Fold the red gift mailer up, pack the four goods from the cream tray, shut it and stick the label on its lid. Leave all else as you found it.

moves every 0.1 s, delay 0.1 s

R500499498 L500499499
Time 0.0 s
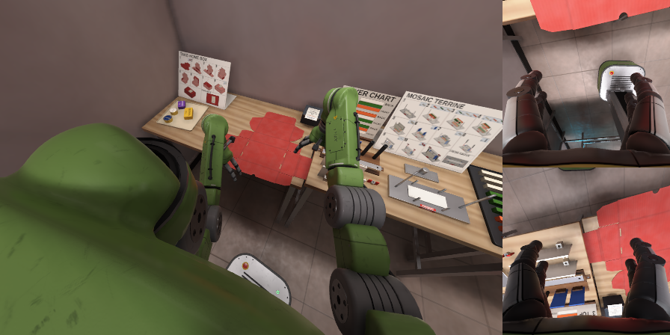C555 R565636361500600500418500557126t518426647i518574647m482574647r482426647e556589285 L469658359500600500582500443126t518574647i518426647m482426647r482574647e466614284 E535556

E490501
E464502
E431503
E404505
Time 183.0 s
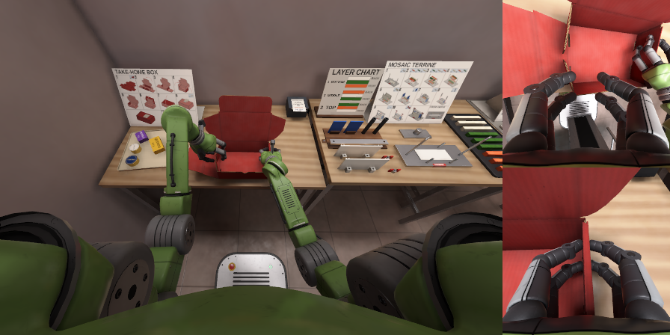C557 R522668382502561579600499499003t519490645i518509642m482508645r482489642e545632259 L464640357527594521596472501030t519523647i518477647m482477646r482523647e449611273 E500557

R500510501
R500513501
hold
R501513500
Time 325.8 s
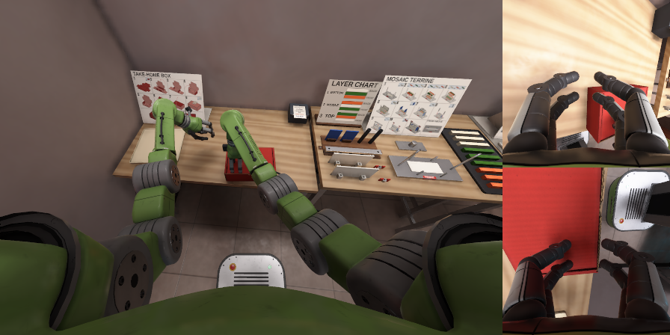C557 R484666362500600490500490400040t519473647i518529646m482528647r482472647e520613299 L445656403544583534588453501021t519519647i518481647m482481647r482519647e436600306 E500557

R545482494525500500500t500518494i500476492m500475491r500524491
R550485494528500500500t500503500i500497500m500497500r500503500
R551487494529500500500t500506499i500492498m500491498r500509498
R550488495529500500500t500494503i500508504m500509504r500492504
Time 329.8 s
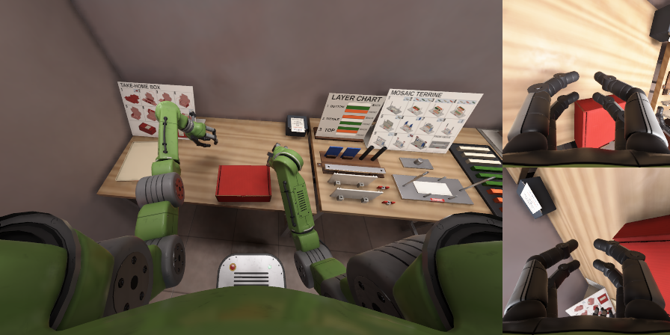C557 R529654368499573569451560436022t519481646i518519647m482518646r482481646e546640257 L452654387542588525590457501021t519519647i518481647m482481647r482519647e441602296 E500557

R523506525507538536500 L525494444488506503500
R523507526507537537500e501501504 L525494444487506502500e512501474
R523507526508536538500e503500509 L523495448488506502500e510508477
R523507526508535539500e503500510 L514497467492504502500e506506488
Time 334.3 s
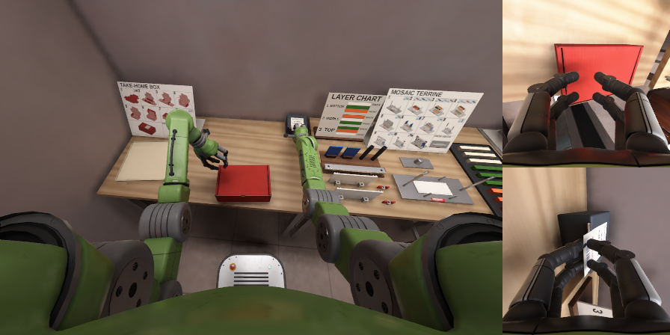C557 R567674427508549587505413548000t519493647i518508647m482508647r482492647e554626298 L466651354537593500593463500021t519519647i518481647m482481647r482519647e448604278 E500557

Rt500508496i500487494m500489494r500510495
Rt500510495i500485493m500486493r500513493
Rr500511495
Ri500487494
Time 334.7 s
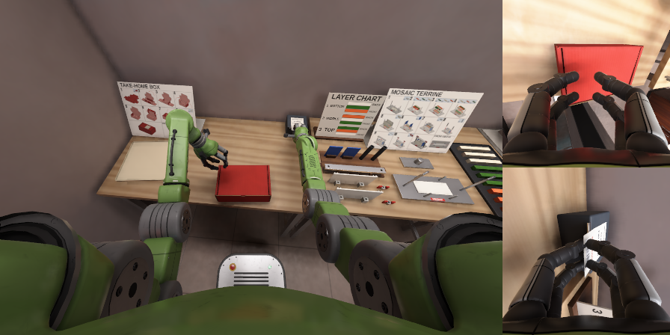C557 R567674428508549587505413548000t519494646i518507646m482507646r482493646e554626298 L466651354537593500593463500021t519519647i518481647m482481647r482519647e448604278 E500557

hold
hold
hold
hold
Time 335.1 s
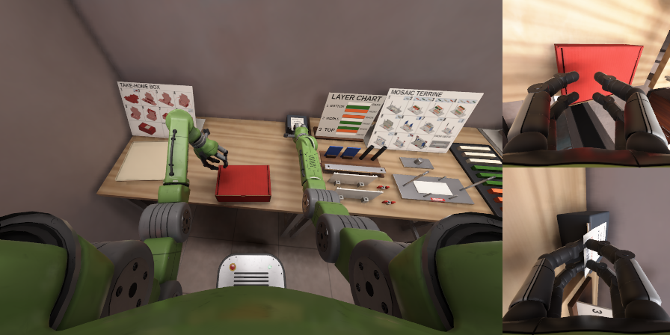C557 R567674428509548587505413548000t519494646i518507646m482507646r482493646e554626298 L466651354537593500593463500021t519519647i518481647m482481647r482519647e448604278 E500557

hold
R499498494
R499495490
R498492484
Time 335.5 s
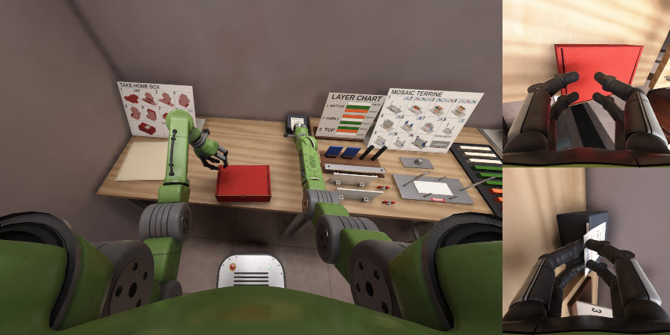C557 R567674426509549587505413548000t519494646i518507646m482507646r482494646e554626297 L466651354537593500593463500021t519519647i518481647m482481647r482519647e448604277 E500557

R498486483
R498485483
R498483484
R498478482
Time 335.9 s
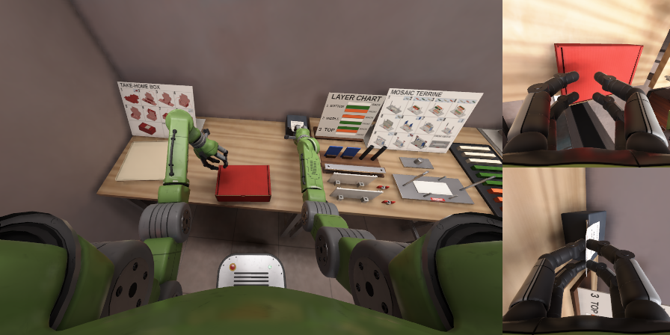C557 R566669420508549587505413549000t519495646i518506646m482506646r482494646e553631290 L466651354537593500593463500021t519519647i518481647m482481647r482519647e448604278 E500557

R497473479
R493472475
R486474470
R475483465501499499500
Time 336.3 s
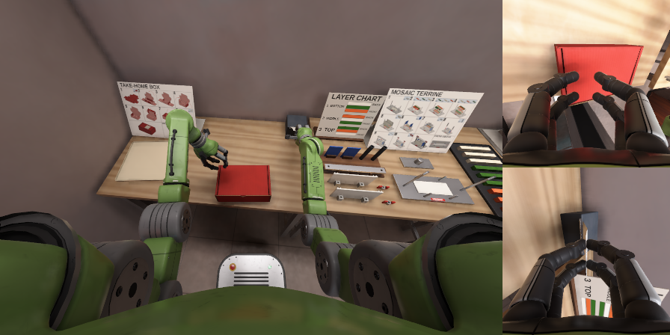C557 R563658409508549587505413549000t519495646i518506646m482505646r482494646e552635280 L466651354537593500593463500021t519519647i518481647m482481647r482519647e448604278 E500557

R466493463502499499500
R462497462502499500500
R461498461502498500500
R461499461502498500500
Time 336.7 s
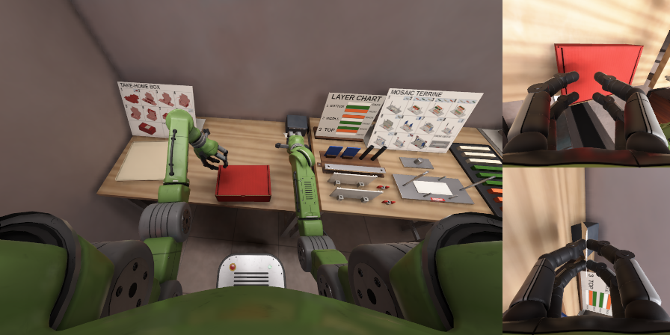C557 R549655394507547588504412547000t519495646i518506646m482506646r482494646e548639265 L466651354537593500593463500021t519519647i518481647m482481647r482519647e448604278 E500557

R461499461502498500500
R461498461
R461498461502498500500
R461499462
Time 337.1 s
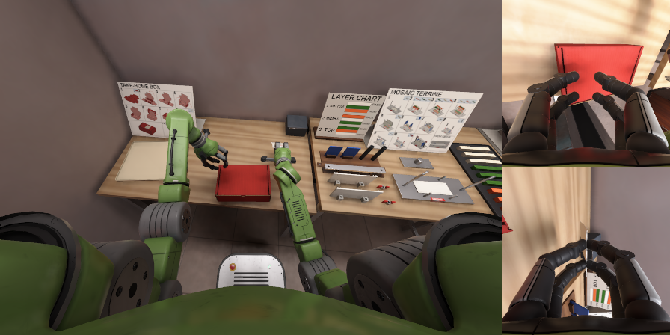C557 R532654377506545589502411545000t519495646i518506646m482506646r482494646e548641249 L466651355537593500593463500021t519519647i518481647m482481647r482519647e448604278 E500557

R461499462501498501500
R461499461502498501500
R461499461502498500500
R461499461501498500500
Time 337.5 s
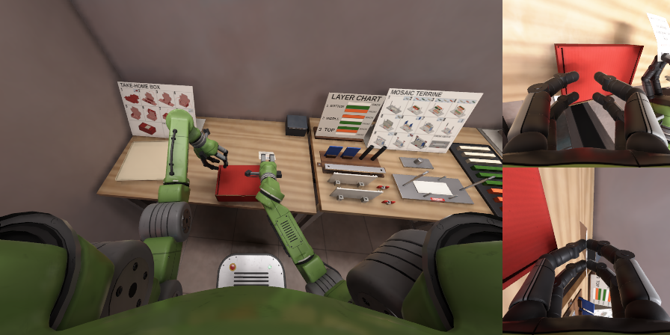C557 R515654360503543590502410543000t519495646i518506646m482505646r482494646e553641240 L466651355537593500593463500021t519519647i518481647m482481647r482519647e448604279 E500557

R461499461501498500500
R461499461502498500500
R464499464502498500500
R477499477
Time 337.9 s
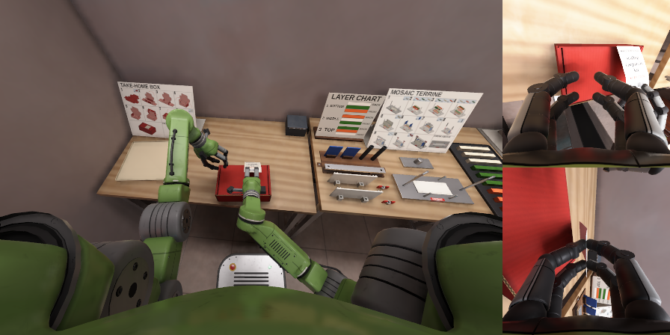C557 R498653343501541591500409541000t519495646i518506646m482505646r482494646e557641239 L466651355537593500593463500021t519519647i518481647m482481647r482519647e448604279 E500557

hold
R498500499
hold
hold
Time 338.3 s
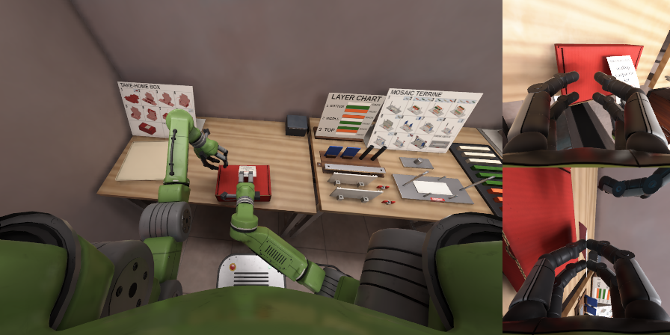C557 R494653340501541591500409541000t519495646i518506646m482505646r482494646e558641241 L466651355537593500593463500021t519519647i518481647m482481647r482519647e448604279 E500557

hold
R499507498 L515504499
R499514497 L530508499
R499516497500499500500 L535510499
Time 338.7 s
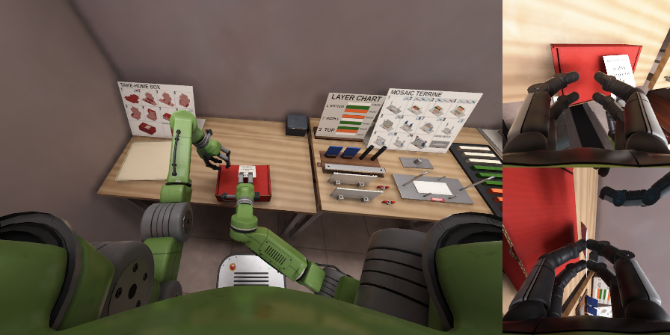C557 R494656339501541591500409541000t519495646i518506646m482505646r482494646e558641241 L471652355537593500593463500021t519519647i518481647m482481647r482519647e449604279 E500557

R499515497 L535510499
R500516496498500500500 L534510499
R500515494495500500500i500487494m500489495 L533510499
R500515494493500500500 L528513499
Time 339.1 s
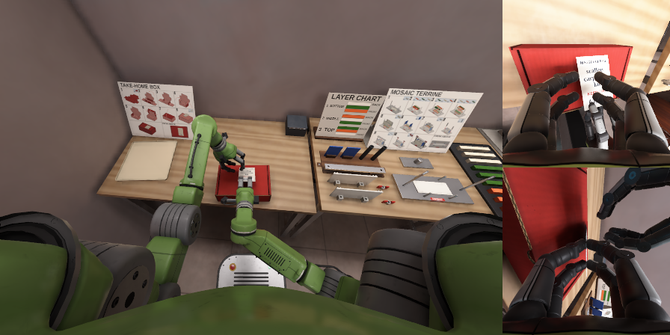C557 R494663338500543590500410543000t519495646i518506646m482506646r482494646e558641240 L485657355537593499593463500021t519519647i518481647m482481647r482519647e453607279 E500557

R500514495493500500500 L524514499
R500508497495500500500 L520516499
L517517499
L511515499
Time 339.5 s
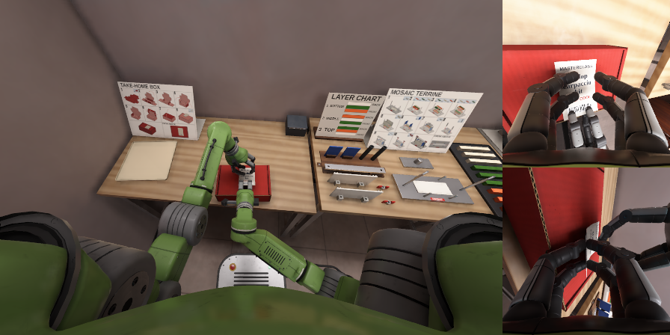C557 R494668336500550586500414550000t519495646i518506646m482506646r482494646e558641240 L496664355537593499593463500021t519519647i518481647m482481647r482519647e457609279 E500557

Re500499500 L505514499e501510499
L502513499
L500511499
L499509498
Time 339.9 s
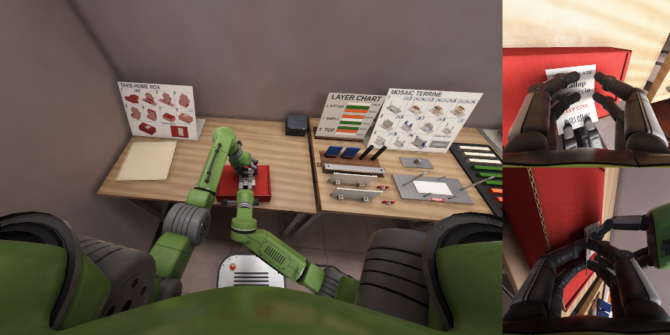C557 R494668337500551586500414551000t519495646i518506646m482506646r482494646e558641240 L498670355537593500593463500019t519519647i518483646m482484645r482519647e458612280 E500557

Li500496501m500495502
L501506498i500494502m500493503
Li500493503m500491504
Li500492503m500490504
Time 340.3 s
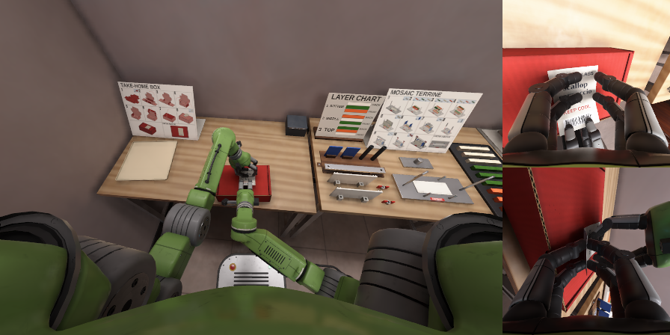C557 R494668337500551586500414551000t519495646i518506646m482506646r482494646e558641241 L498670355537593500593463500017t519519647i518486644m482486644r482519647e458613280 E500557

Li500491504m500489505
Rt500506497i500490496m500491496r500508496 Li500490504m500488505
R499497498t500502499i500497499m500497499r500503499 Li500490504m500487505
R499496497t500499500i500501500m500501500r500499500 Li500489504m500487505
R499495497t500499500i500502500r500499500 Li500489504m500486505
